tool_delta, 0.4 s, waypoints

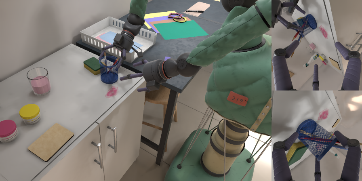R -84 595 809, -43 60 -67, 56 -40 -73, 102. L 7 542 664, -72 57 39, 50 82 -27, 102. Camera 656, 3 67 74, 100 -5 0

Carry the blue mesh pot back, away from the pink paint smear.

R500501501500499500486 L501500500500500500500
